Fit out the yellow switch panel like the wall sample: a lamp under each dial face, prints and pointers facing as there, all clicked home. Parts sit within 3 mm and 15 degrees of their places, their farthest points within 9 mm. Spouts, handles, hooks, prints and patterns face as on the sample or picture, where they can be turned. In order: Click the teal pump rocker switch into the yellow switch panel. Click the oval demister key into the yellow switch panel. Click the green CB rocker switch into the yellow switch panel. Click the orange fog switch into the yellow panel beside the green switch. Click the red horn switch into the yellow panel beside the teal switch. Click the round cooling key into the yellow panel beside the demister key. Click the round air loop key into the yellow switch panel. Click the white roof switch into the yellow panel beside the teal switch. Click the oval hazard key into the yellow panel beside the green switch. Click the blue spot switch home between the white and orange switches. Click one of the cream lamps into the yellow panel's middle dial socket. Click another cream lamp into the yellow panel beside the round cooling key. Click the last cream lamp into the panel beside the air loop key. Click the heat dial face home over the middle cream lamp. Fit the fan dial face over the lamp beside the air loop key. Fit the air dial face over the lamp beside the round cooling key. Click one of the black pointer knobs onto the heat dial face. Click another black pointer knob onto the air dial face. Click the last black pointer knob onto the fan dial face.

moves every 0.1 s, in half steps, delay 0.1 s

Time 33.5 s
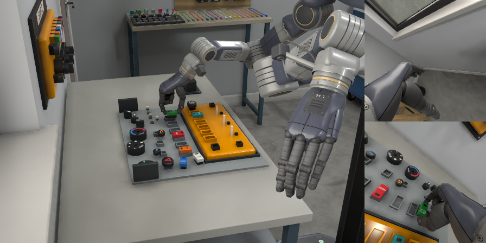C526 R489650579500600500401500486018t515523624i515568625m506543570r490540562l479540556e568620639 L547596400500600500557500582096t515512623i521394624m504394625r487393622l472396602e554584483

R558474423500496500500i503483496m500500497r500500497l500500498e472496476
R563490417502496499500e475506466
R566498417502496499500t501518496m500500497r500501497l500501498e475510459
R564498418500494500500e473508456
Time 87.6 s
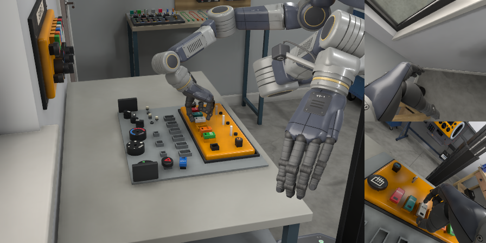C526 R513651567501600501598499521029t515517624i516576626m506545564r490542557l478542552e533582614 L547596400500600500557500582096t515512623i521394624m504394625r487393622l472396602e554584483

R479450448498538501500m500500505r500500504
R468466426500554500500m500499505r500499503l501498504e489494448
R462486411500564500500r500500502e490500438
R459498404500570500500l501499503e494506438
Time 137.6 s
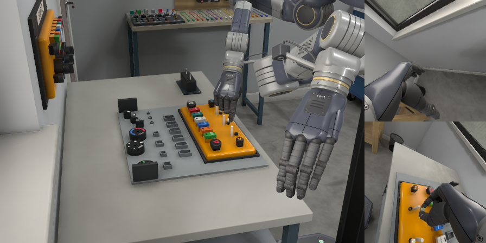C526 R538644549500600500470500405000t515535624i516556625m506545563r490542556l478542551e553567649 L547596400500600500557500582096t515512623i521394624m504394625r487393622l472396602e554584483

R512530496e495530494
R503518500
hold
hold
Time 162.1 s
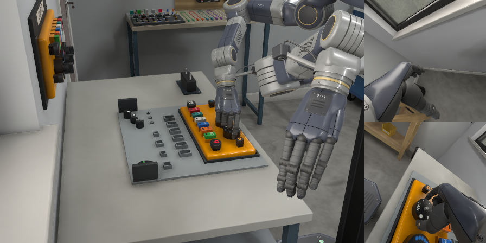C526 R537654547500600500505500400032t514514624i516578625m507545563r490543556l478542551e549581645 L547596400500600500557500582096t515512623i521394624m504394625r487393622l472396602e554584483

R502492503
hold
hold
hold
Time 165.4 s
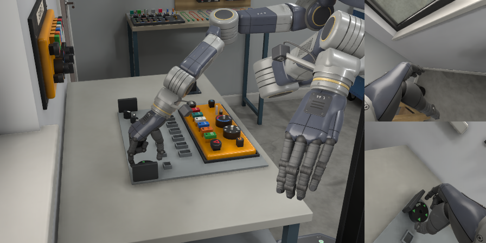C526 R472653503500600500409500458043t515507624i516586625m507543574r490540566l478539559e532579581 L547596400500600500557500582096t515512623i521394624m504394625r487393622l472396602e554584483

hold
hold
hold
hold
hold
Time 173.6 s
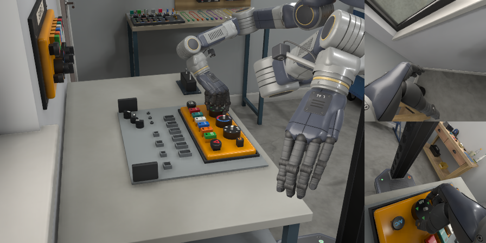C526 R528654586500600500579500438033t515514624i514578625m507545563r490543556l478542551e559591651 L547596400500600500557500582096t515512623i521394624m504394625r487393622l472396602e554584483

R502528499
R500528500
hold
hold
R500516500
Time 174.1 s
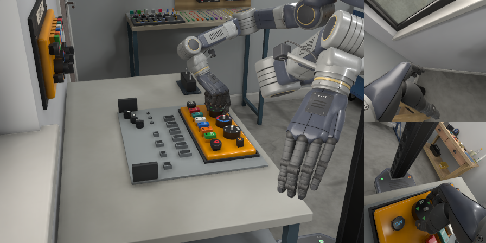C526 R528654586499600501579501439033t515513624i514577625m507545563r490543556l478542551e559592651 L547596400500600500557500582096t515512623i521394624m504394625r487393622l472396602e554585483

R501506502
R500498500
R500494500
R502494499t503532493i505468492e496492498
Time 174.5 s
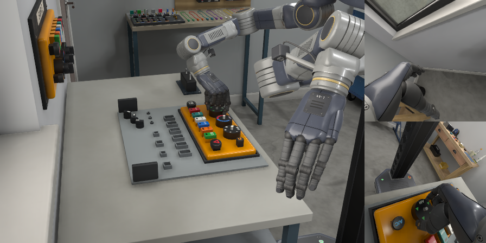C526 R528654586500600501579501439033t515514624i514578625m507545563r490543556l478542551e559592651 L547596400500600500557500582096t515512623i521394624m504394625r487393622l472396602e554585483

hold
hold
R503496500
Rt501525495i502476494
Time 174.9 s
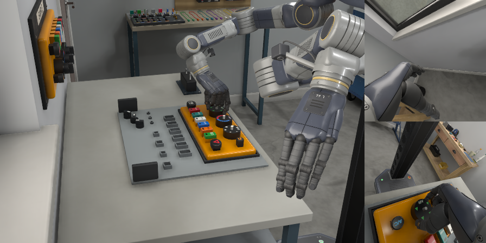C526 R528653586500600501579500438033t516514624i516578626m507545563r490543556l478542551e558591651 L547596400500600500557500582096t515512623i521394624m504394625r487393622l472396602e554584483

R503498500t500508499i500491499
R503500500t500499500i500501500
R503500500t500498500i500502500
Rt500497500i500503500
Rt500497500i500504500
R503498500t500495500i500506500m500499505r500498504l500498504
R503492500t500497500i500504500m500499506r500499503l500499503
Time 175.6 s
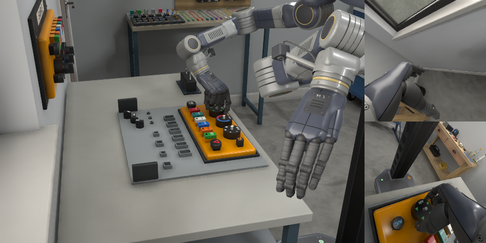C526 R528653586500600501579500438040t515509624i516583626m507545563r490543556l478542551e559591651 L547596400500600500557500582096t515512623i521394624m504394625r487393622l472396602e554584483

R503486500t500499500m500500506r500498506l501498506
R502480499i499500500m500500506r500500504l501500503
R502478499r500500504l500500503
R503486500m499499503r500500502l500500502
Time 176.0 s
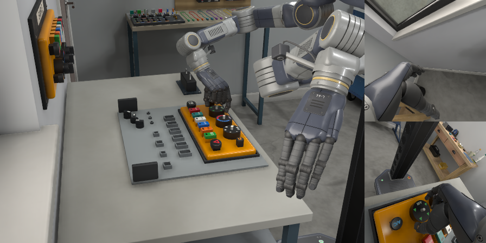C526 R528650586500600501579500438043t515507624i515586626m507544572r490541562l478540556e559590651 L547596400500600500557500582096t515512623i521394624m504394625r487393622l472396602e554584483

Rr500500502
Rm500500501r500500502l501500501
Rl501500501
R500496500t500504500i500497500r500499501l501499501
R494486499500504500500t500512500i500489500r500499501
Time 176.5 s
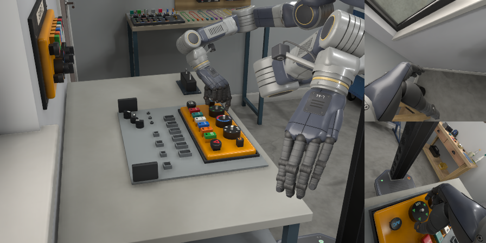C526 R528649586500600501579500438043t515507624i515586626m506544574r490541565l479540559e559589652 L547596400500600500557500582096t515512623i521394624m504394625r487393622l472396602e554584483

R485478496500508500500t500512500i500489500
R457480492500520500500t500510500i500489500e481490487
R426488487500534500500t500502500e471492477
R407494484500542500500t500502500e464494467
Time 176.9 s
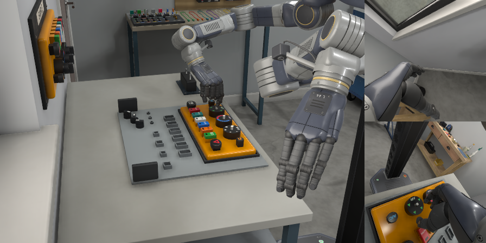C526 R520645585500600501571500430023t515520624i515573626m506544574r490540566l479539559e557588651 L547596400500600500557500582096t515512623i521394624m504394625r487393622l472396602e554584483

R401498483500544500500t500503500e463496463
R400498482500546500500i501496499e463498460
R400498482501546502500i500500499e463498456
R400498482500546503500i500501500e463496453
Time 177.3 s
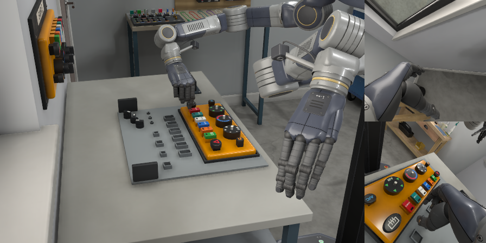C526 R498645581502600500543500410019t515522624i515569625m506544574r490540566l479539559e549587643 L547596400500600500557500582096t515512623i521394624m504394625r487393622l472396602e554584483

R401498483500546503500e462496448
R399500484501546502500e464496440
R401502483501544502500e461496430
R409514485500542503500e464500427
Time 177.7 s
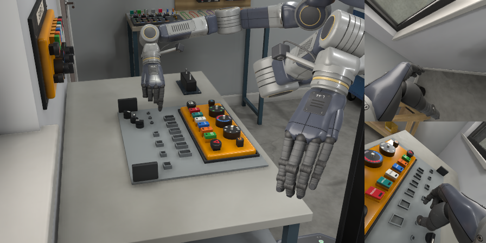C526 R475645577502600500509500400020t515523624i515571625m506544574r490540566l479539559e541586631 L547596400500600500557500582096t515512623i521394624m504394625r487393622l472396602e554584483

R423526487500536503500
R454532491501522502500
R485532496501508502500
R497518500
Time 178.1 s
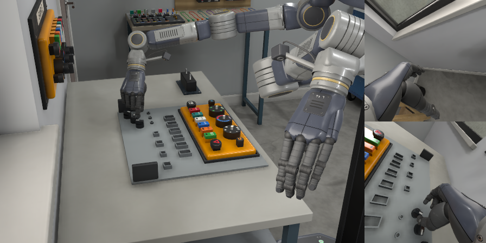C526 R461651575502600500488500401020t515523624i515571625m506544574r490540566l479539559e535587616 L547596400500600500557500582096t515512623i521394624m504394625r487393622l472396602e554584483

R503504500
hold
hold
hold
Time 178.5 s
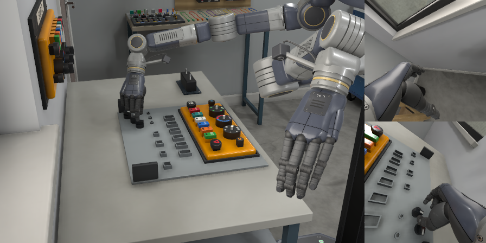C526 R460652575501600500487500401020t515523624i515571625m506544574r490540566l479539559e534588614 L547596400500600500557500582096t515512623i521394624m504394625r487393622l472396602e554584483

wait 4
R506510501501502502500t500505500i500495500
R506520501
R503524500t500505500i500495500
R504520499t500504500i500495500
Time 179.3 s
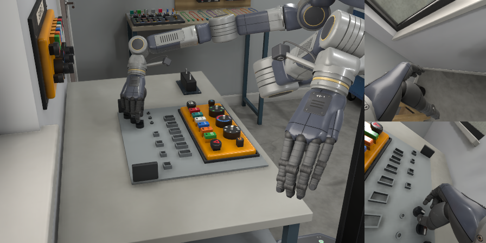C526 R461655575500600500487501401014t515526624i515567626m506544574r490540566l479539559e535589615 L547596400500600500557500582096t515512623i521394624m504394625r487393622l472396602e554584483

R504510499t500504500i500495500
Rt499504500i500494500
R506498501t499504500i500494500
Rt500505500i501494500
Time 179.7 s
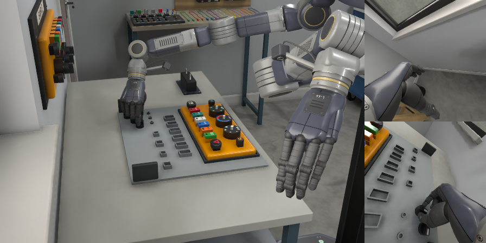C526 R460658575500600500487500401007t515531624i515562626m506544574r490540566l479539559e534590612 L547596400500600500557500582096t515512623i521394624m504394625r487393622l472396602e554584483

Rt500505500i501493500
Rt500501500i500495500
Rt501506498i501492497m500500499r500500499
R504498499t501512496i502488495m500500497r500500497l500500498
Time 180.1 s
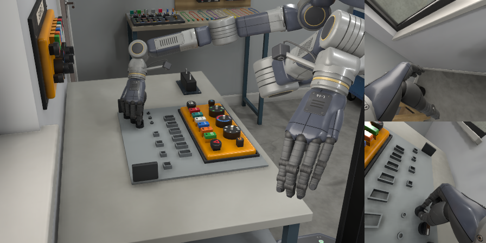C526 R461658575500600500487500401003t515533625i516557627m506544574r490540566l479539559e535590613 L547596400500600500557500582096t515512623i521394624m504394625r487393622l472396602e554584483

R506486501t502517494i503485493l501500497
R507468500t502516495m500500497r500500497
R519444499498498501500m500500497r500500497l501501497
R539428496498496501500t501511497i502488496m500500497r500500497e518472569
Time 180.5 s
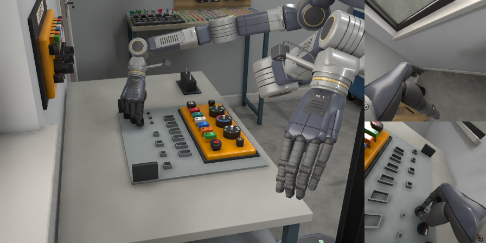C526 R461655575500600501487501401003t515533625i516558626m506544571r490540563l479539557e535589615 L547596400500600500557500582096t515512623i521394624m504394625r487393622l472396602e554584483

R564434496500492500500t501509497i501490496m500500497r500500497l500500498e527470577
R586450492500488500500t501511497i501488496m500500497r500500497l500500498e533480575
R598468488499486498500t501512496i502487495m500500497l500500498e537490567
R604482486499486498500t501514496i502485495m500500497r500501498l500501498
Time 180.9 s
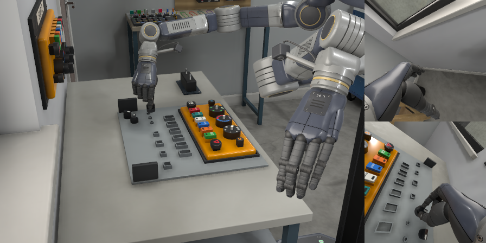C526 R473641574499600501492500400003t515533625i516558626m507544567r490540559l479539554e541584633 L547596400500600500557500582096t515512623i521394624m504394625r487393622l472396602e554584483

R604492486499486498500t501515495i503484494m500500497r500501498
R605498488499484498500m500501498l500501499e540506545
R605500488500484500500r500501499l500501499e536500538
R604500486500484500500m500501499e535502534
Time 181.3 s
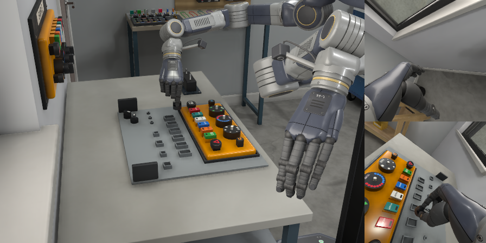C526 R496639571500600500503500400003t515533625i516558626m507544563r490541557l479540552e551584646 L547596400500600500557500582096t515512623i521394624m504394625r487393622l472396602e554584483

R604498486499486498500e534504530
R602498487499486498500r499501499l500501500e531500525
R598500488499486498500t501514496i502485495
R587504491502488499500t501512496i501486495r499501499
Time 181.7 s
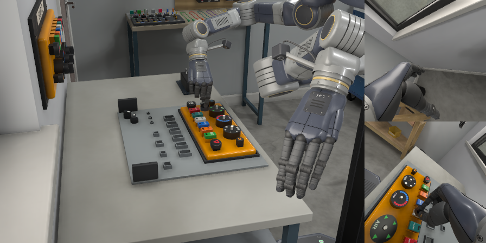C526 R519639568499600500514500401003t515533625i517558626m507545563r490542556l478541551e560584654 L547596400500600500557500582096t515512623i521394624m504394625r487393622l472396602e554584483

R560512494502492499500t501511497i501488496
R529518496499494498500t501509497i502489496
R512512499t501508498i502491497r500501500
Rt500507498i501492497m500499501r500500501
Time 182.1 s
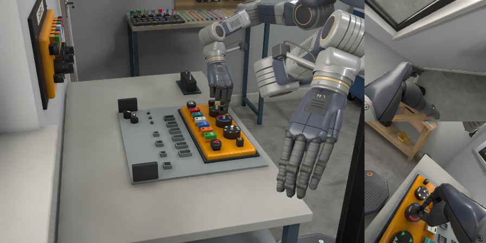C526 R532642567500600500521500402003t515533625i516558626m507545563r489542556l478542551e564586657 L547596400500600500557500582096t515512623i521394624m504394625r487393622l472396602e554584483

Rm500499502l501499501
hold
Rt501507498r500500501
hold
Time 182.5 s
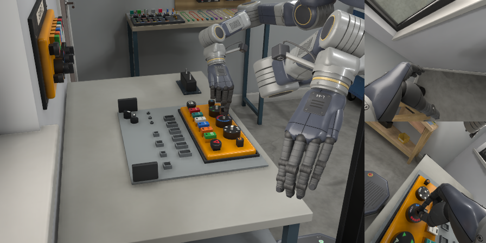C526 R532642567500600500521500402003t515533624i516558626m507544564r490542557l478541552e564586657 L547596400500600500557500582096t515512623i521394624m504394625r487393622l472396602e554584483

R500500500
hold
hold
hold
R502502499498498501500
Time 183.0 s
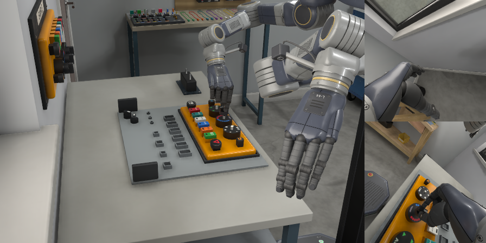C526 R532642567500600500522500402003t515533624i516558626m507544564r490542558l478541552e564586657 L547596400500600500557500582096t515512623i521394624m504394625r487393622l472396602e554584483

R502506499497496502500e498502497
R502510499
R502510499
R503508500
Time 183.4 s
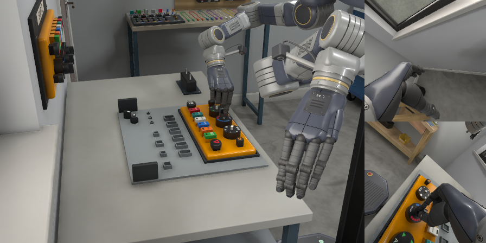C526 R532644566499600498523499403003t515533624i516558626m507544564r490542558l478541552e564587657 L547596400500600500557500582096t515512623i521394624m504394625r487393622l472396602e554584483

R503508500
R503508500
R503508500
hold
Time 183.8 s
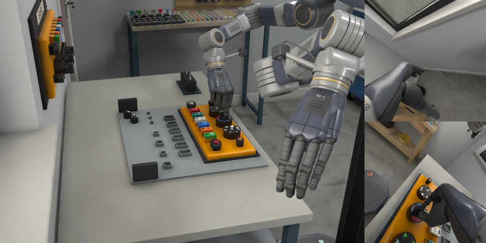C526 R532646566499600498523499403003t515533624i516558626m507544564r490542558l478541552e564588656 L547596400500600500557500582096t515512623i521394624m504394625r487393622l472396602e554584483

R501502502t500508498i501491497m500500501l500500501
Rt501510498i502490497m499500500l500501500
Rt501511497i502488496m500500499r500500499
Rt501514496i502485495l500500499
R503506500t501517494i503482493r500501498
R503512500t501518494i503481493m500501499
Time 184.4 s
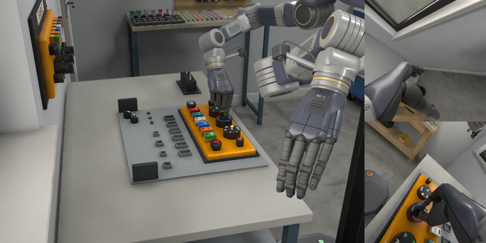C526 R532646566499600498523498403003t515533625i516558626m507544564r490542557l478542552e565589656 L547596400500600500557500582096t515512623i521394624m504394625r487393622l472396602e554584483

R501518502
R501524502
R501530502
R501536502
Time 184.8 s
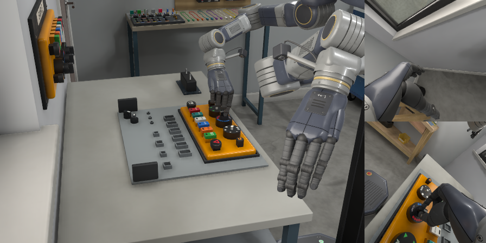C526 R532646566499600498523498403003t515533625i516558626m507545563r490543556l478541551e565589656 L547596400500600500557500582096t515512623i521394624m504394625r487393622l472396602e554584483

hold
hold
R500524503
R501512502
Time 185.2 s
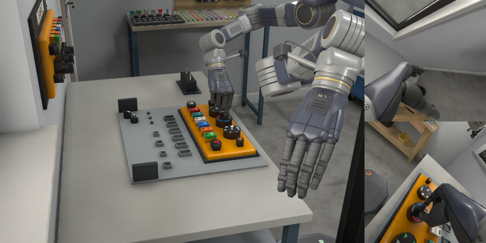C526 R532646566498600498523498403004t515533625i516557626m507545563r490543556l478541551e565589656 L547596400500600500557500582096t515512623i521394624m504394625r487393622l472396602e554585483

R501504502e498494501
R501496502
hold
hold
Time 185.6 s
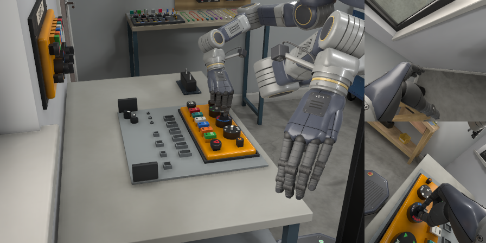C526 R532646566500600499523499403003t515533625i516558626m507545563r490543556l478541551e564588656 L547596400500600500557500582096t515512623i521394624m504394625r487393622l472396602e554585483

hold
hold
hold
R503500500t501511496i502489495m500500502r500499502l501500501
Rt500499499i500502499m500499504r500497504l501498503
